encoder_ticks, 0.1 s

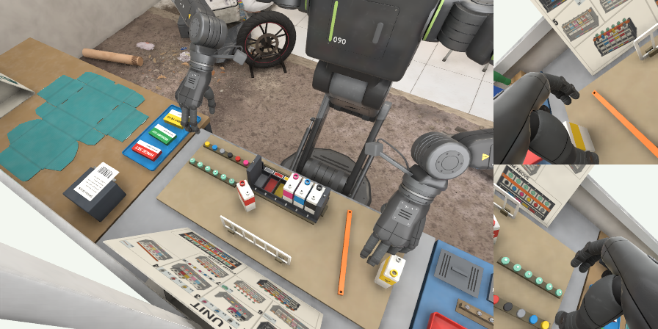R joints 110 72 -108 129 61 -67 64, 421 -272 203, 0 0 -100, 100 0 0, 64, tips 15 7 124, 23 86 125, 6 87 126, -10 40 66, -22 39 59. L joints 94 60 -101 116 53 -63 67, 484 240 148, 0 0 -100, -100 2 0, 78, tips 15 0 124, 24 -93 125, 7 -93 126, -10 -40 66, -22 -39 60. Torso joints 324. Base. Camera 787 156 772, -44 -35 -83, -53 84 -8
3302,2864,814,3520,2744,1284,2782,64,15,7,124,23,86,125,6,87,126,-10,40,66,-22,39,59,3114,2727,901,3373,2653,1328,2806,78,15,0,124,24,-93,125,7,-93,126,-10,-40,66,-22,-39,60,324,0,0,2048

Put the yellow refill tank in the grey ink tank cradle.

3303,2864,815,3520,2746,1283,2781,64,15,7,124,23,85,125,6,87,126,-10,40,66,-21,40,59,3113,2784,890,3317,2689,1397,2704,78,15,0,125,24,-93,125,7,-93,126,-10,-40,66,-21,-39,60,323,0,0,2048
